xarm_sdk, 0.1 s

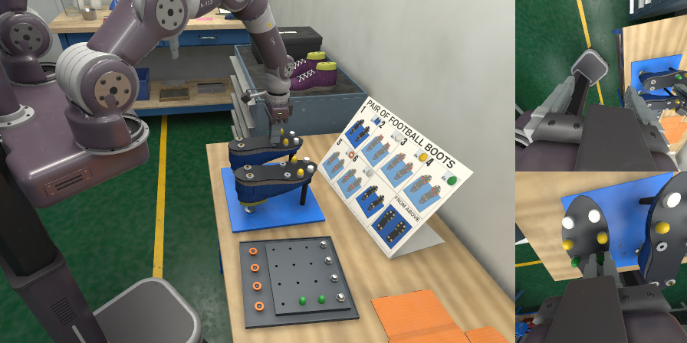R 527 -199 183, 0 0 -100, -57 -82 0, 14. L 371 138 391, 0 0 -100, 57 -82 0, 94. Base. Camera -140 -749 724, 58 53 -62, 69 -72 3
right.set_servo_cartesian([526.8, -198.9, 183.1, -179.8, -0.1, -34.6])
right.set_gripper_position(125)
left.set_servo_cartesian([370.6, 138.2, 390.6, 180.0, 0.0, 34.9])
left.set_gripper_position(850)
base.move(0.0, 0.0, 0.0)

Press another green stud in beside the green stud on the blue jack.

right.set_servo_cartesian([526.7, -198.8, 178.5, -179.7, -0.2, -34.6])
right.set_gripper_position(2)
left.set_servo_cartesian([370.3, 138.1, 390.6, 180.0, 0.1, 34.9])
base.move(0.1, 0.0, 0.0)
